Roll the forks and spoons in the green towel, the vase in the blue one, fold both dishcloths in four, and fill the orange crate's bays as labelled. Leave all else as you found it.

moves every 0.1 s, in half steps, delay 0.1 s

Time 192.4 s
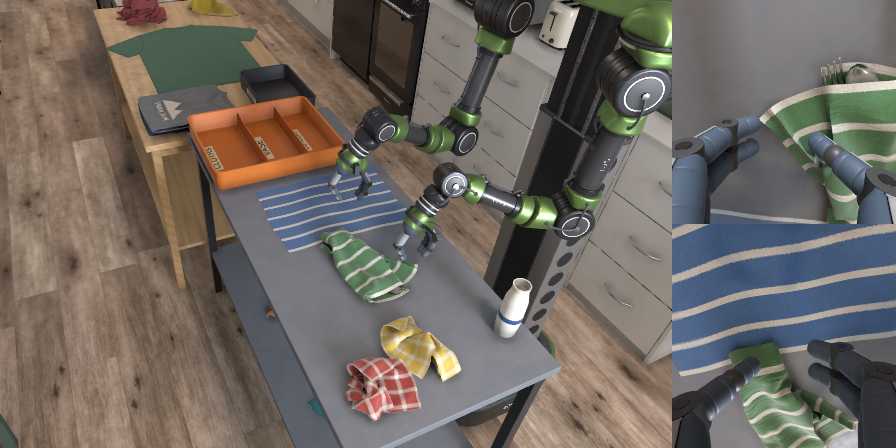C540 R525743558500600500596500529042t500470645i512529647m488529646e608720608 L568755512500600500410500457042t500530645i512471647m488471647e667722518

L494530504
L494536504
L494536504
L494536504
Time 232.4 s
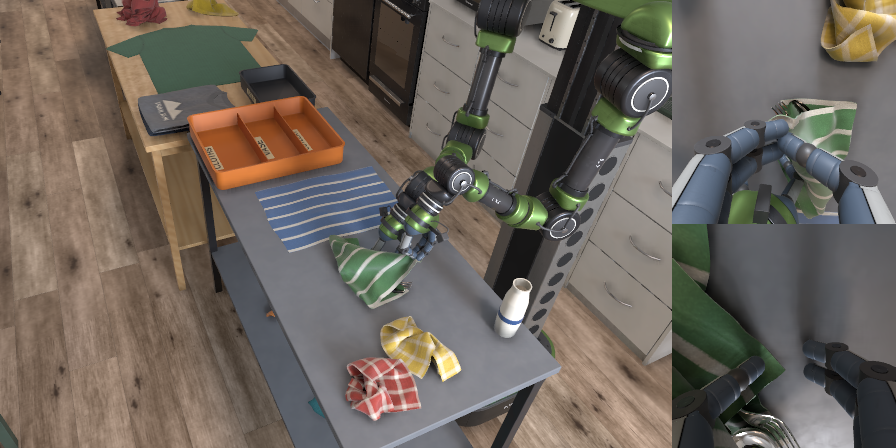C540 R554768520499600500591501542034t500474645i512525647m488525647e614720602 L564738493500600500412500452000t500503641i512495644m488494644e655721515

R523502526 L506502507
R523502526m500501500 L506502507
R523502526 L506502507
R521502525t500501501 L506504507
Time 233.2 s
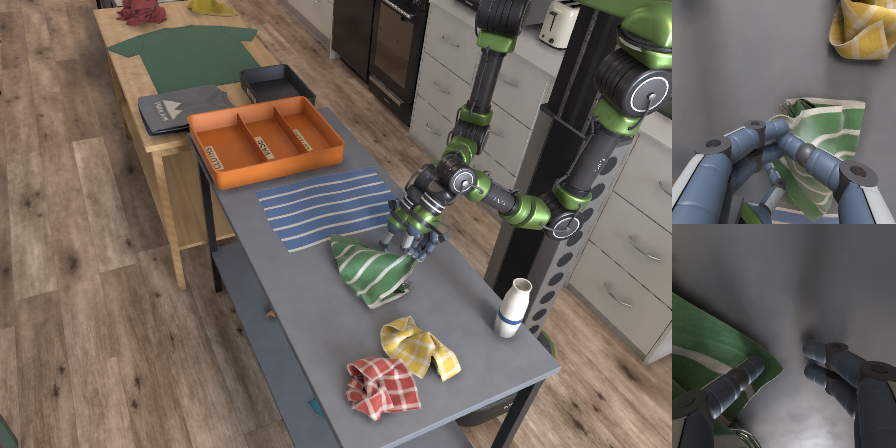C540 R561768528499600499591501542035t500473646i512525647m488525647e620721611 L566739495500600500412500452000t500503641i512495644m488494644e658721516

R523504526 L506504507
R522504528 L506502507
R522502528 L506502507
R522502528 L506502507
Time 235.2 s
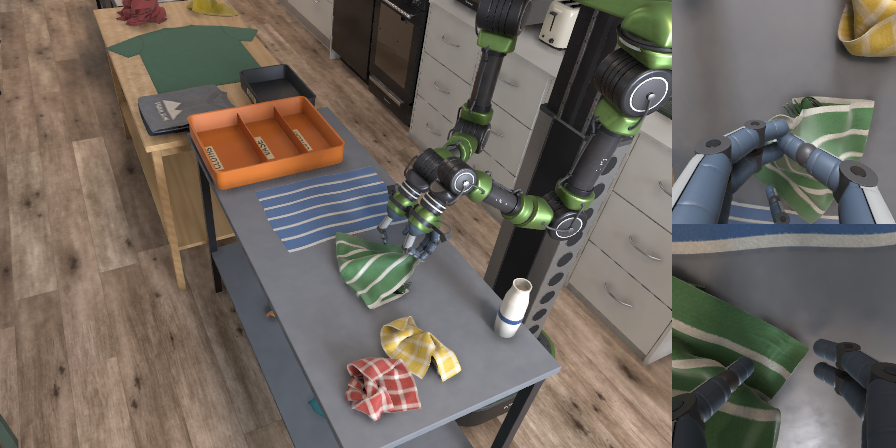C540 R559759534500600500591500542053t500464645i512534647m488534647e620722612 L567741497500600500412500452000t500503641i512495644m488494644e660721517

hold
hold
hold
hold
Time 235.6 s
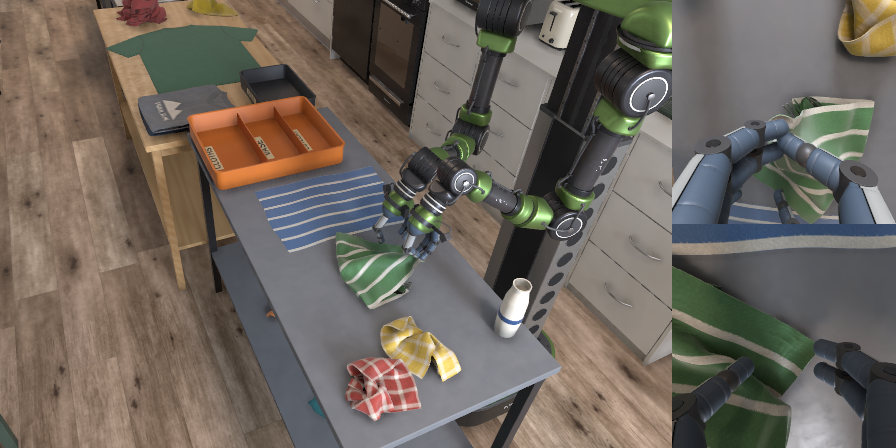C540 R556758532500600500591500542053t500464645i512534647m488534647e619721610 L567741497500600500412500452000t500503641i512495644m488494644e660721517

hold
hold
hold
hold
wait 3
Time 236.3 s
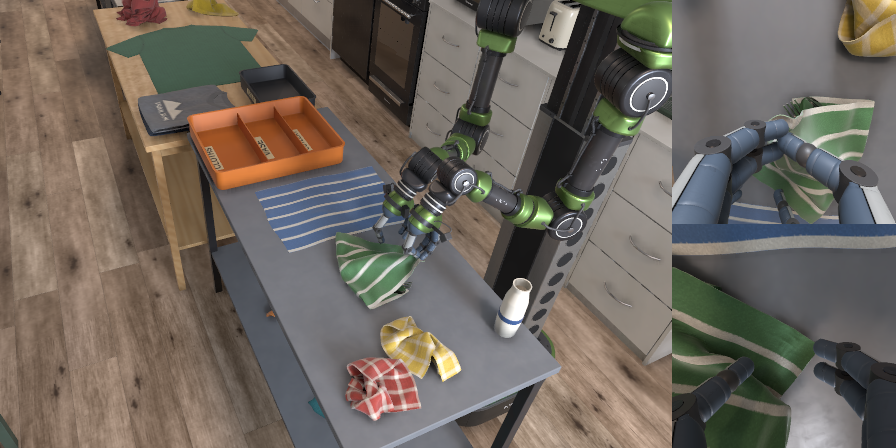C540 R556758533500600500591500542053t500464645i512534647m488534647e619721611 L567741497500600500412500452000t500503641i512495644m488494644e660721517

hold
hold
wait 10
R498508499500512500500i500499500m500499500
R495516497500522500500t500508499i500494499m500494499
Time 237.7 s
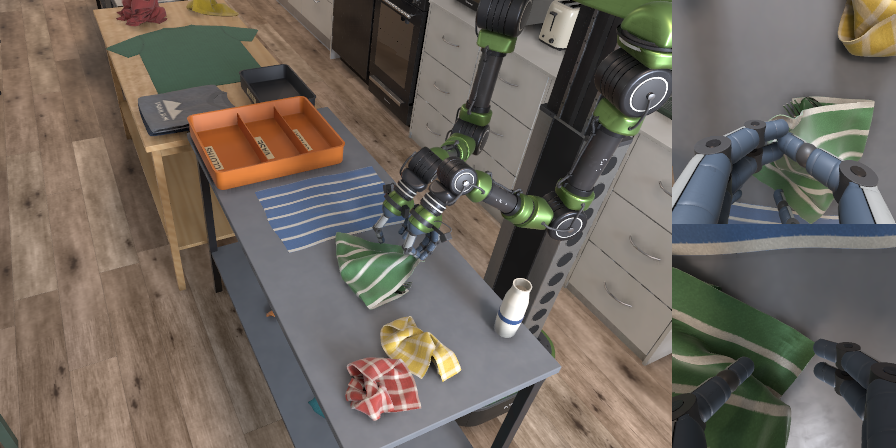C540 R556758533500600500591500542053t500464645i512534647m488534647e619721611 L567741497500600500412500452000t500503641i512495644m488494644e660721517

R493522497500530500500t500503500i500498500m500498500
R491522496500532500500t500510498i500492499m500492499
R493522497500532500500t500498501i500501501m500501501
R494522495500528500500
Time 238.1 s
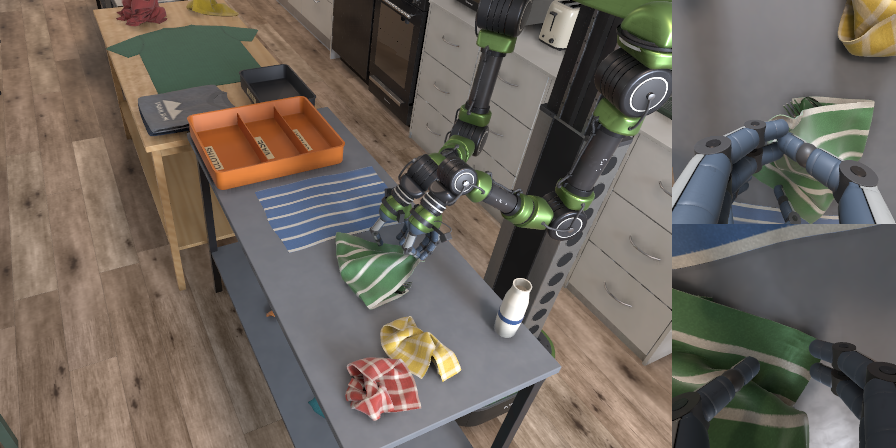C540 R555762532500600500597500525041t500471644i512529646m488529646e618721609 L567741497500600500412500452000t500503641i512495644m488494644e660721517

R496520498500520500500m500503500
R498516499500514500500t500498500
R500514500
R500512500
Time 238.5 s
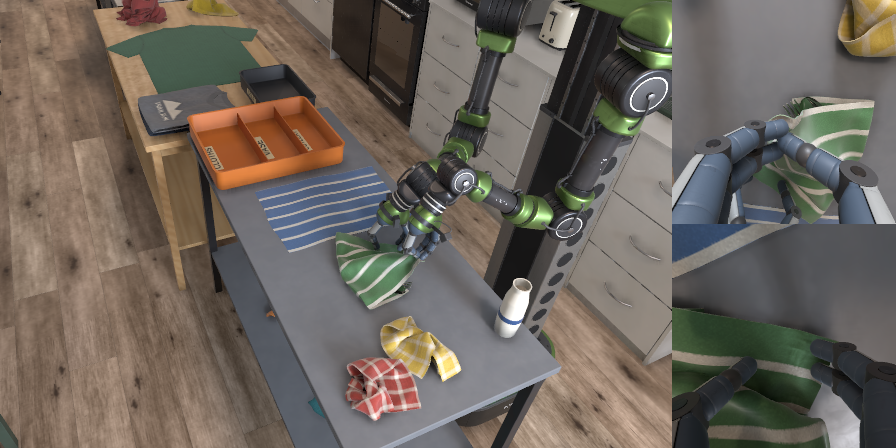C540 R554766531500600500599500513047t500467646i512532647m488531646e616721606 L567741497500600500412500452000t500503641i512495644m488494644e660721517

R502512501
R502512501
hold
R502504501
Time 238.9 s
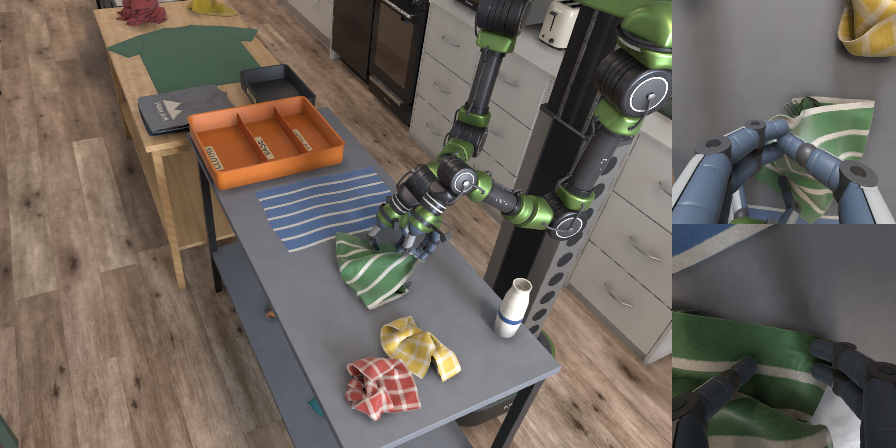C540 R554768531500600500599500512048t500467645i512532647m488531646e616721606 L567741497500600500412500452000t500503641i512495644m488494644e660721517

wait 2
Rt500504499i500497499m500498500
Rt500513497i500489498m500490498
Rt500522494i500483496m500484496
Rt500521493i500483496m500483496
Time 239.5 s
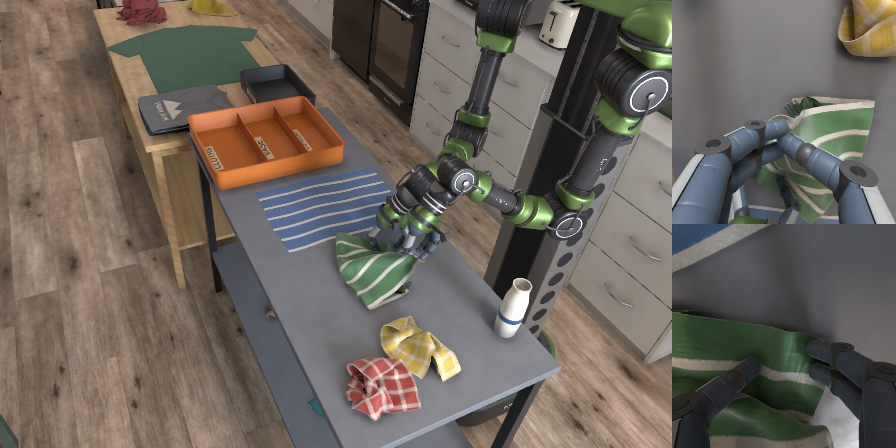C540 R554768531501600500599499512035t500474644i512526645m488526645e616721606 L567741497500600500412500452000t500503641i512495644m488494644e660721517

Rt500511497i500490498m500490498 L502498501
Rt500501502i500496501m500496501
Rt500496504i500501502m500501502
Rt500491504i500506503m500506503
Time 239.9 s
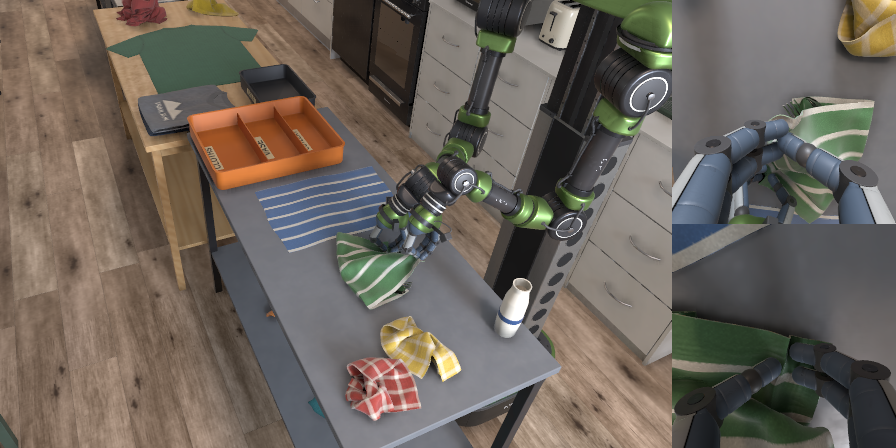C540 R554769531500600500599500512009t500488641i512514644m488514643e616721606 L567741497500600500412500452000t500503641i512495644m488494644e660721517

Rt500487503i500511502m500511502
Rt500487503i500512502m500511502
Rt500490502i500512502m500510502
Ri500510501m500508501
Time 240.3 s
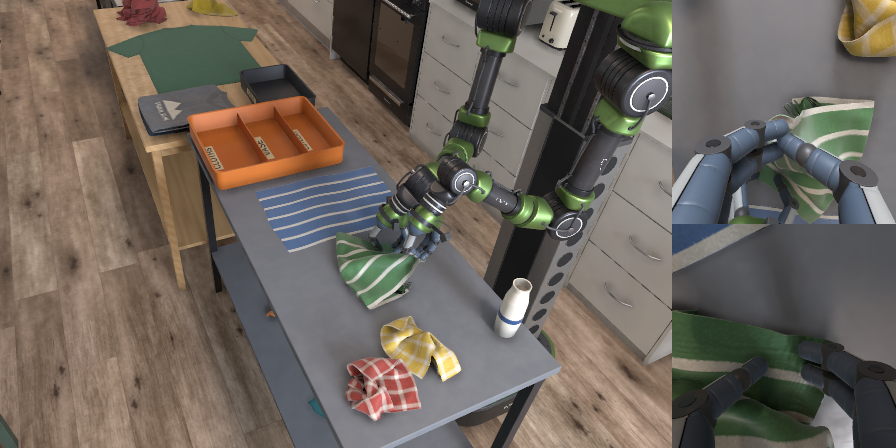C540 R554768531500600500599500512030t500476645i512522645m488523646e616721606 L567741497500600500412500452000t500503641i512495644m488494644e660721517

Rt500494501i500509501m500507501
Ri500507501m500506501
Rt500503500i500498500m500498500
Rt500513497i500490498m500490498
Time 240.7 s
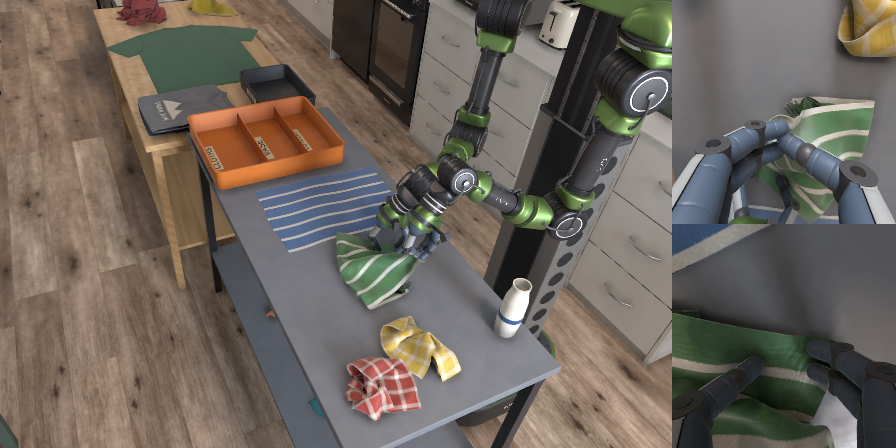C540 R554768531500600500599500512039t500473645i512529646m488528646e616721606 L567741497500600500412500452000t500503641i512495644m488494644e660721517

Rt500521493i500483496m500483496
Rt500521492i500482495m500482495
Rt500490503i500504502m500505502
Rt500486506i500508504m500509504
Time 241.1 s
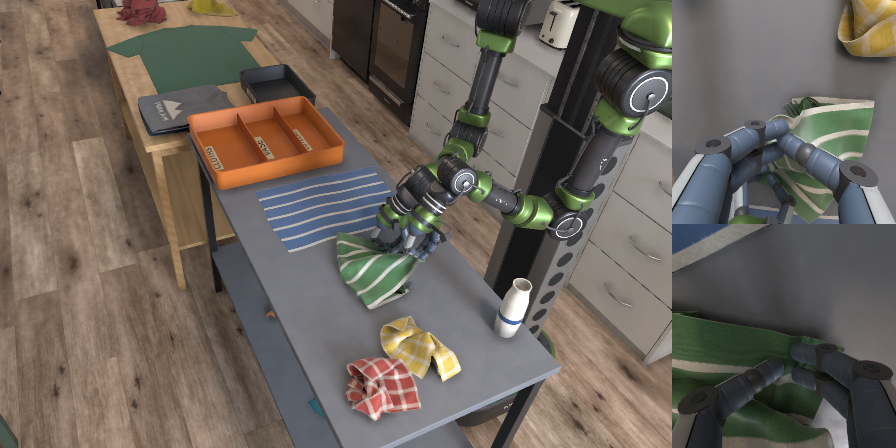C540 R554769531500600500599500512002t500493639i512513642m488512643e616721606 L567741497500600500412500452000t500503641i512495644m488494644e660721517

hold
Ri500505502
Rt500499501i500502501m500501501
Rt500505498i500497499m500496499
Rt500511496i500492498m500492497
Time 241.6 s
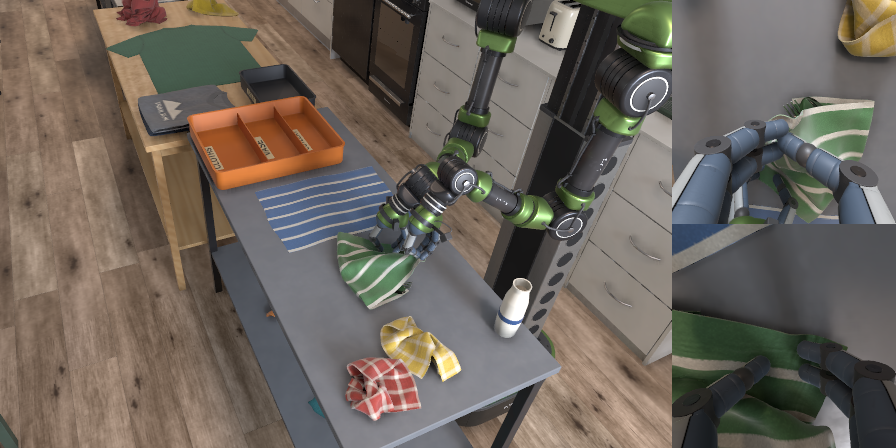C540 R554768531500600500599500512024t500479645i512520646m488520646e616721606 L567741497500600500412500452000t500503641i512495644m488494644e660721517

Rt500512496i500491498m500491497
Rt500510497i500492498m500492498
Rt500512495i500489497m500489497
Rt500511496i500490497m500490497
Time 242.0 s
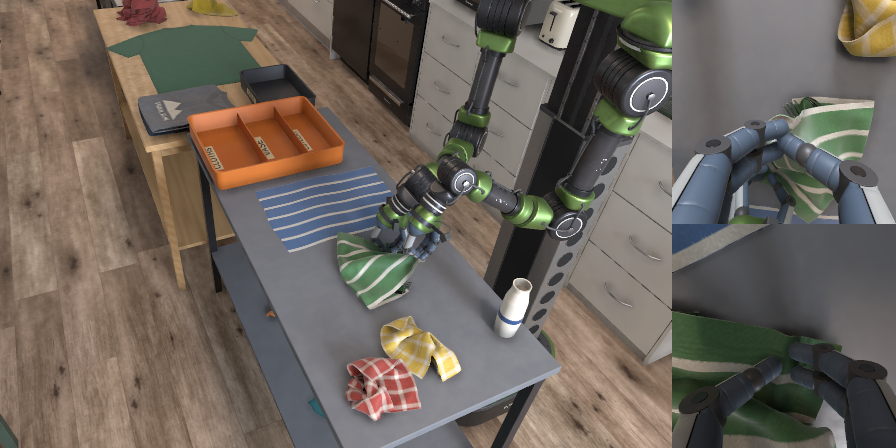C540 R554769531500600500599500512004t500491641i512512644m488512644e616721606 L567741497500600500412500452000t500503641i512495644m488494644e660721517

Rm500492498
Rt500507498i500493498m500492498
Rt500507497i500492497
Rt500509497i500491497m500491497
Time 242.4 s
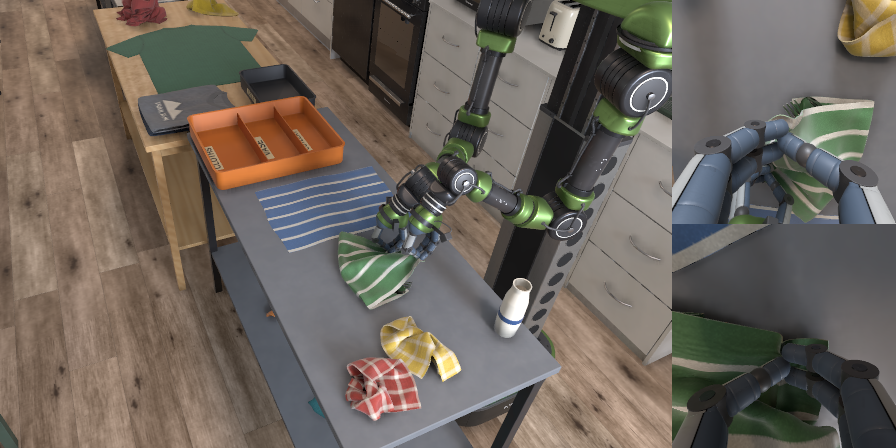C540 R554769531500600500599500512000t500496640i512507643m488506643e616721606 L567741497500600500412500452000t500503641i512495644m488494644e660721517

Rt500510495i500490496m500490495
Rt500511495i500489496m500489495
Rt500511494
Ri500489495m500488495
Rt500511494i500489495
hold
Rt500512494
Ri500489495m500488494
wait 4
Rm500487494
hold
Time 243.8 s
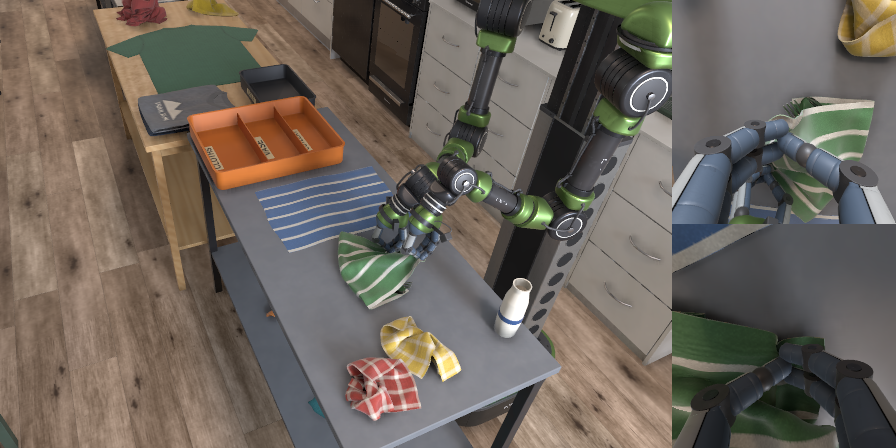C540 R554769531500600500599500512000t500498641i512505644m488505645e616721606 L567741497500600500412500452000t500503641i512495644m488494644e660721517

R501496503
R498490504t500512494 L501496498
R497482505i500489495 L497494497
R497476507t500512494 L495492496
R497472507i500489495 L495492496
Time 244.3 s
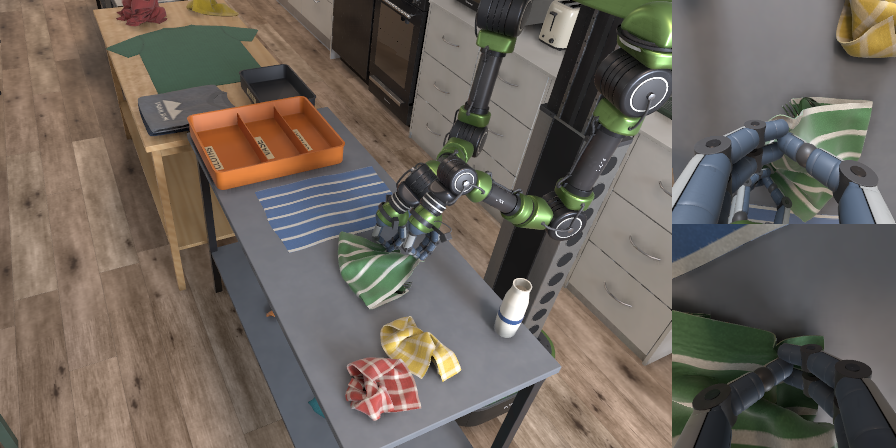C540 R553767532500600500599500512000t500499640i512504644m488503644e616721606 L567741496500600500412500452000t500503641i512495644m488494644e660721516

R495472506m500488494 L498490495
R495472506t500512494 L498490495
R492472507 L496490494
R490470507500498500500i500488494 L494490495
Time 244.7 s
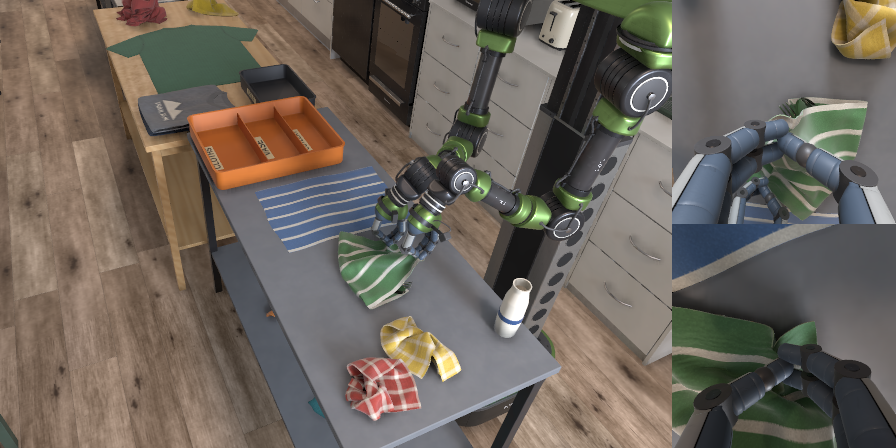C540 R552762533500600500599500512000t500499641i512504644m488503644e616721606 L566739495500600500412500452000t500503641i512495644m488494644e658721516

R488470508500496500500t500512493m500488494 L490490493
R485468508500494500500 L489488490
R483466508500494500500 L487486490
R479464508500494500500 L487484490
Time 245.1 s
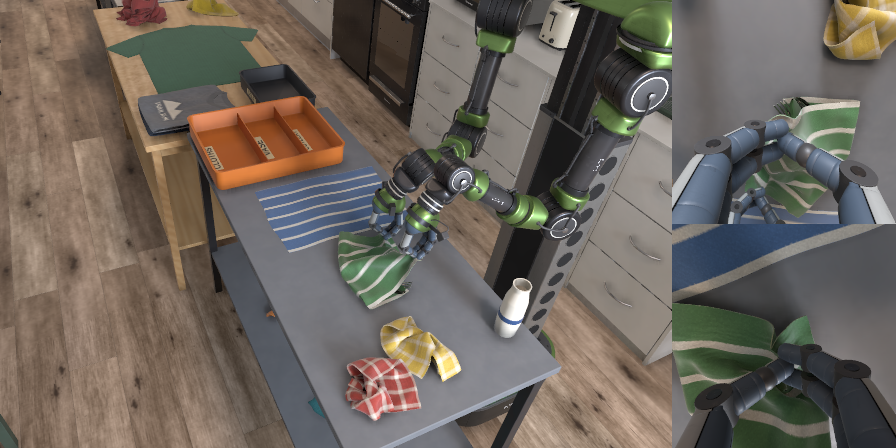C540 R550757534500600500599500515000t500500641i512504644m488503644e615721606 L564737493500600500412500452000t500503641i512495644m488494644e656721516

R479462508499492502500 L485484489
R479462508499492502500 L485486489
R479462508500492500500 L485484491
R479462508500492500500 L485484491
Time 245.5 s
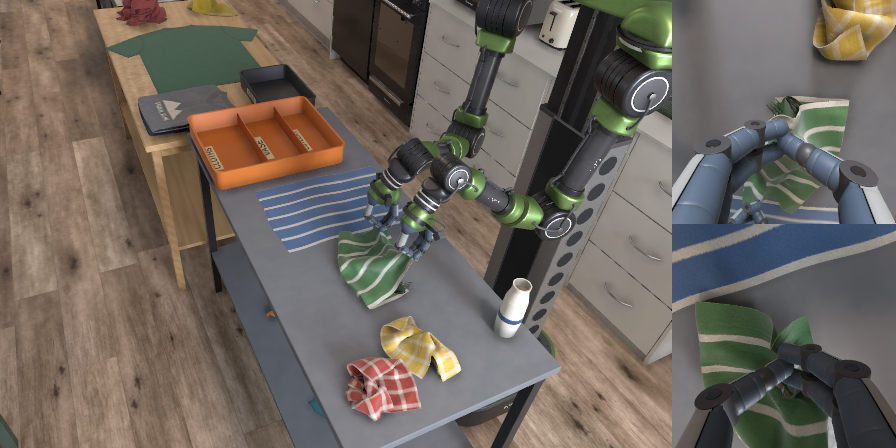C540 R546750535500600500598500519000t500500641i512504644m488503644e613720605 L561735491500600500412500452000t500503641i512495644m488494644e652720514

R479464508500492500500 L485484489
R479464508500492500500 L485486489
R479462508500492500500 L487486490
R477462507502492501500 L485484489
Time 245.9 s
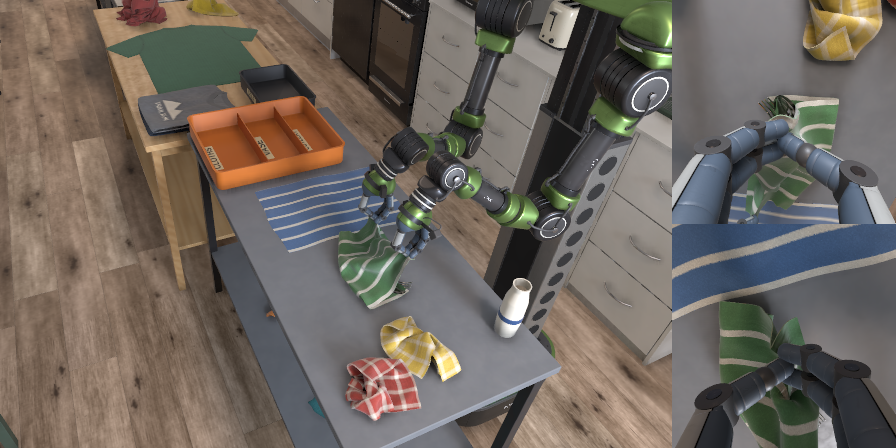C540 R542744536500600500597500524000t500500641i512504644m488503644e611720603 L558733489500600500412500452000t500503641i512495644m488494644e648719513

R478464505500492500500 L484484488
R475466502500492500500 L484484488
R470468497500492500500 L479486488
R468470494 L477486487
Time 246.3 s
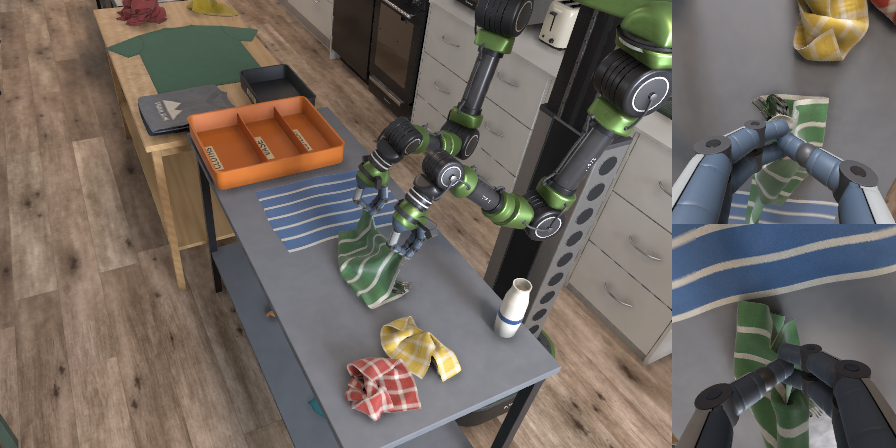C540 R537738537500600500596500529000t500500641i512504644m488503644e607719600 L555730487500600500412500452000t500503641i512495644m488494644e643718512

R463472489499494502500 L475486486
R462474487500494500500 L476486485
R461474484500492500500 L476486485
R461474484 L474486486
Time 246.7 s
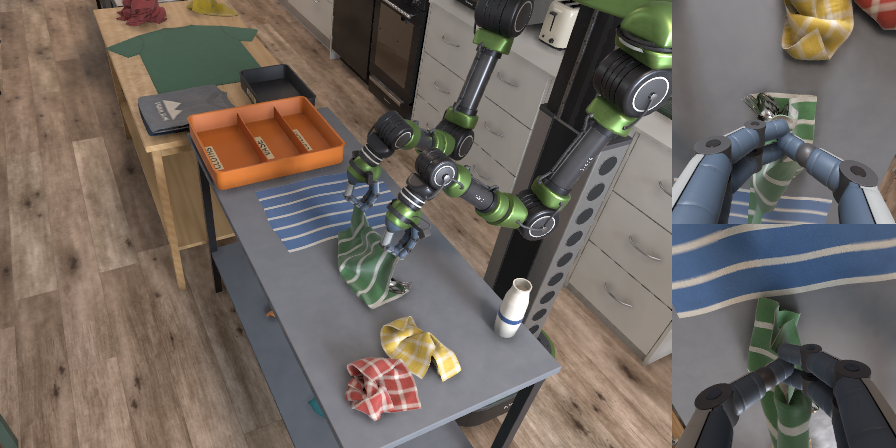C540 R530733535500600500594500533000t500500641i512504644m488503644e602716596 L550728484500600500412500452000t500503641i512495644m488494644e638716511

R461476484499494502500 L474486486499498502500
R461474484499494502500 L474486486
R461474484499492502500 L474486486
R463474485 L474486486
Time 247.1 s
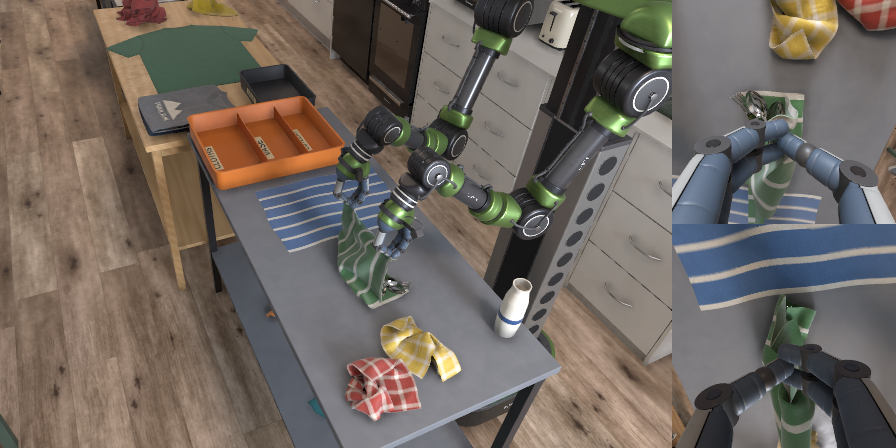C540 R523729532500600500593500536000t500500641i512504644m488503644e596713591 L545726481500600500413500451000t500503641i512495644m488494644e634714509

R463474485500494500500 L474486486
R461474484500494500500 L474486484
R461474484500492500500 L476486485500498500500
R465476486 L477488487
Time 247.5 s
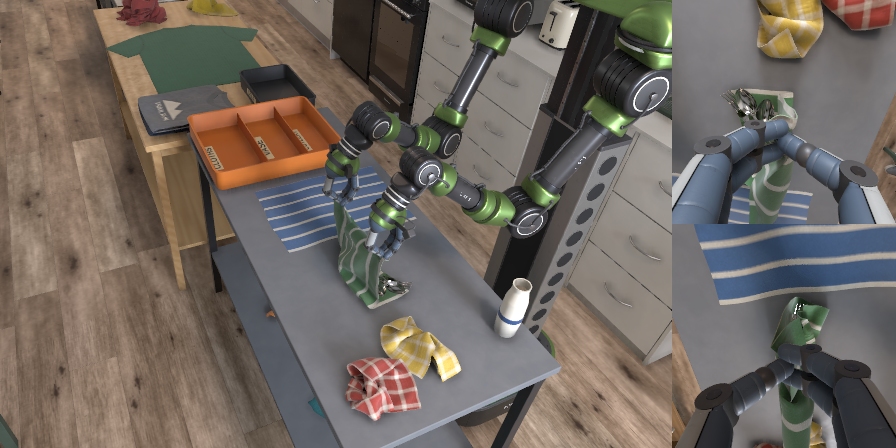C540 R516724529500600500592500540000t500500641i512504644m488503644e589710587 L540723478500600500413500451000t500503641i512495644m488494644e628712507

R477484492499496502500 L486492491
L495494497
hold
hold
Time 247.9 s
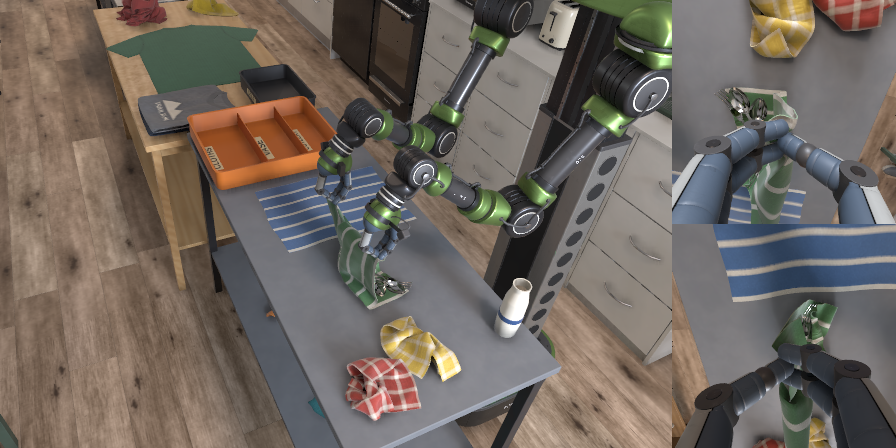C540 R512722527500600500591500542000t500500641i512504644m488503644e585707585 L538722477500600500413500450000t500503641i512495644m488494644e625710506

hold
hold
hold
hold
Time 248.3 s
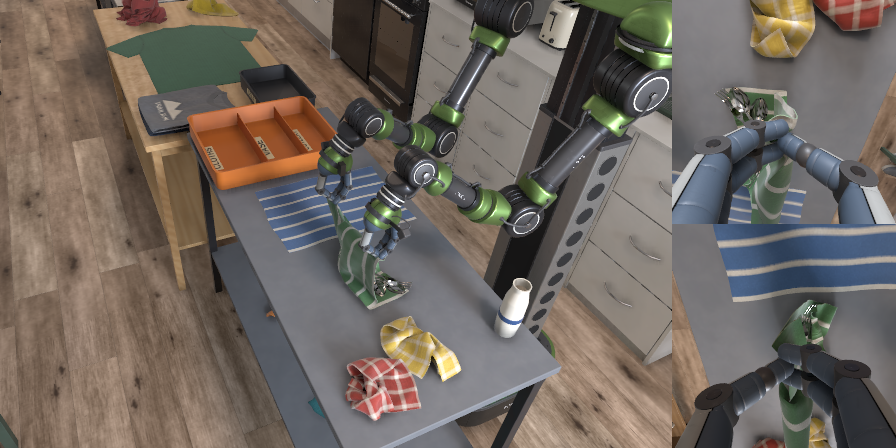C540 R512722527500600500591500542000t500500641i512504644m488503644e586707585 L538722477500600500413500450000t500503641i512495644m488494644e625710506

hold
R493506497499500502500 L489506495499500502500
R482514492498500504500 L476516489498500504500
R474520486497500505500 L468522483497500505500
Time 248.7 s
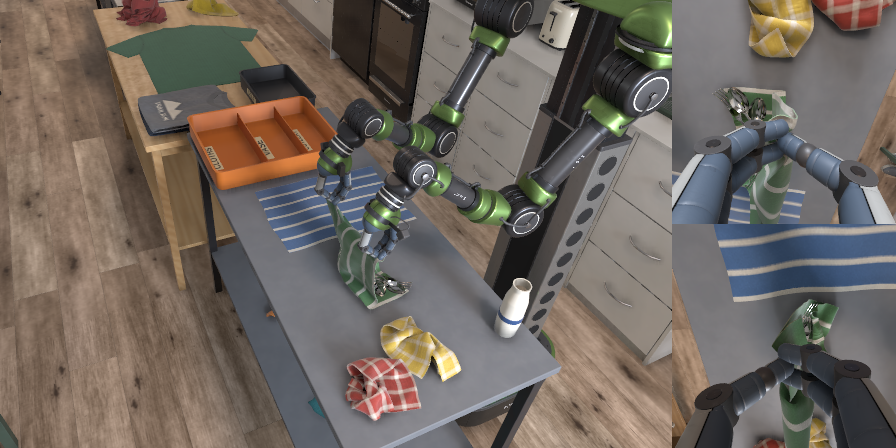C540 R511723527499600500591501542000t500500641i512504644m488503644e586707585 L537723476499600500413499450000t500503641i512495644m488494644e625710506

R472522485497500507500 L465522481497500507500
R472522485497500507500 L464520483496500509500
R471520487497500507500 L464520483496500509500
R471520487497500507500 L466520484497500507500
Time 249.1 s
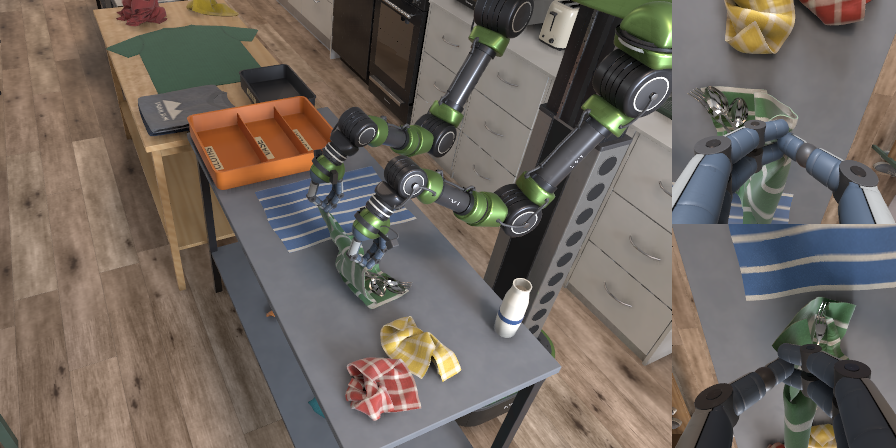C540 R505727524495600498590505542000t500500641i512503644m488503644e585706584 L530727473495600498413495450000t500503641i512495644m488494644e623709505

R472520485494500508500 L466522484497500507500
R472522485494500508500 L466522484497500507500
R472522485497500507500 L466522484497500507500
R473522487497500507500 L466522482497500507500
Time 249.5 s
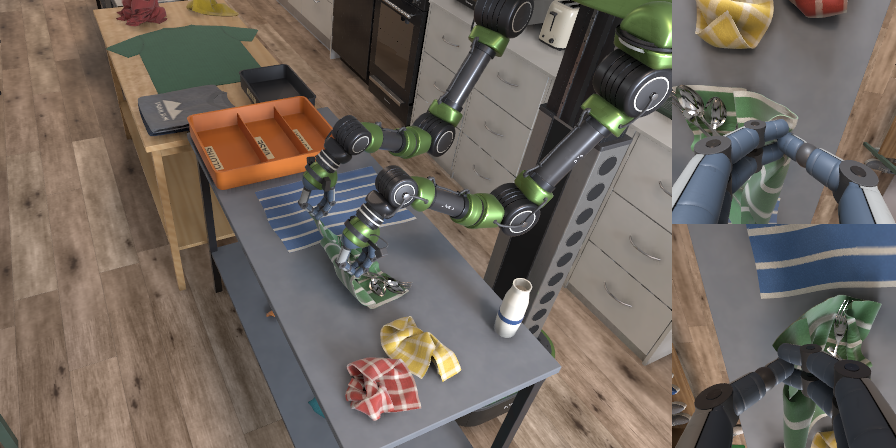C540 R500731521491600495590510542000t500500641i512503644m488503644e583705584 L523731470492600496414491450000t500503641i512495644m488494644e622707504

R473524487497500507500 L468522483496500509500
R475524488497500507500 L470524484496500509500
R477526487497500507500 L471526487497500507500
R479526488497500507500 L473526487497500507500
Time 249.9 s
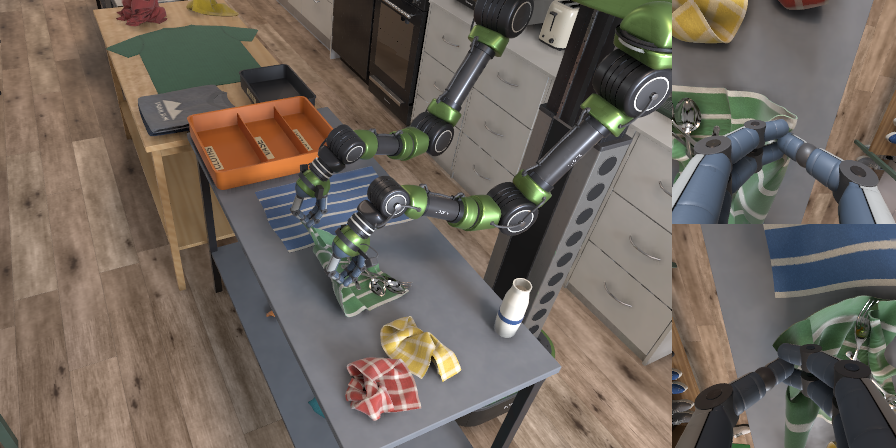C540 R495736518487599494590514542000t500500641i512503644m488503644e582704583 L517736467487599494414486451000t500503641i512495644m488494644e620706503

R481528489497500507500 L475528488497500507500
R480528491497500507500 L477528487497500507500
R480528491497500507500 L477530487497500505500
R480528491497500507500 L477528487497500505500
